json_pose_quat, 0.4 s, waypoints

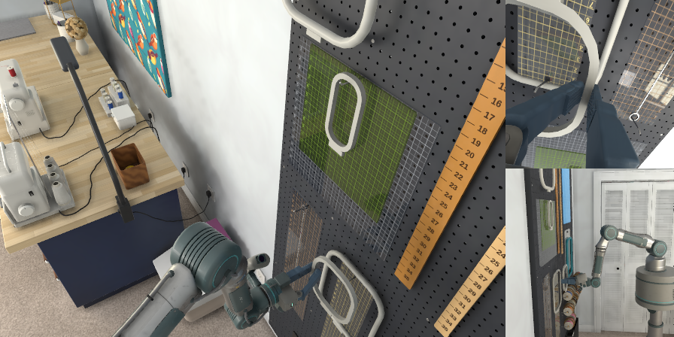R 408 622 1137, 69 73 0, -73 69 0, 11. Camera 386 -44 2148, -18 70 -69, 97 25 1
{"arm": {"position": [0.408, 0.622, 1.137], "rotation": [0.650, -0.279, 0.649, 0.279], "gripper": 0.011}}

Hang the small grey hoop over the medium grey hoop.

{"arm": {"position": [0.416, 0.614, 1.099], "rotation": [0.649, -0.281, 0.650, 0.278], "gripper": 0.000}}
